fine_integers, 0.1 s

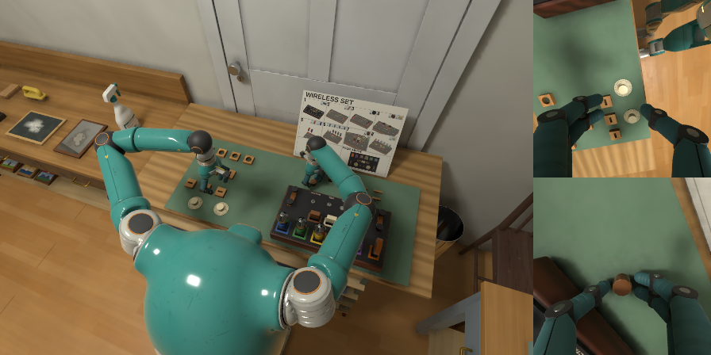R 570 -105 36, 0 0 -100, 87 -49 0, 32, tips 0 -25 145, 12 25 146, -12 24 146. L 330 195 215, -1 0 -100, -97 25 1, 49, tips 0 33 145, 12 -34 146, -12 -33 146. Base. Camera -133 -262 1118, 50 27 -82, 36 -93 -8
56975,-10548,3576,27070,15921,17,3181,0,-2468,14549,1152,2454,14626,-1152,2392,14645,33000,19478,21467,19196,-24796,-160,4926,0,3317,14489,1151,-3362,14643,-1152,-3277,14628,0,0,0

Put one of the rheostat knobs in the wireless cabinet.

56966,-10576,3607,27073,15920,13,2430,0,-1978,14548,1152,2059,14626,-1152,1931,14645,33000,19475,21450,19196,-24794,-162,4338,0,3021,14489,1152,-3065,14642,-1151,-2979,14627,6,5,0
